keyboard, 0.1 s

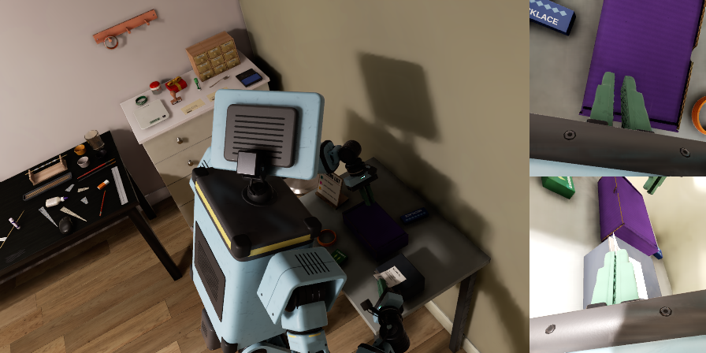R 94 1295 730, -1 27 96, 47 -85 24, 0. L 114 1286 1072, 22 87 -45, -90 1 -44, 10. Base. Camera 1392, -16 70 70, 98 22 0

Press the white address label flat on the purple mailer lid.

R> d1 r11 w1 x1
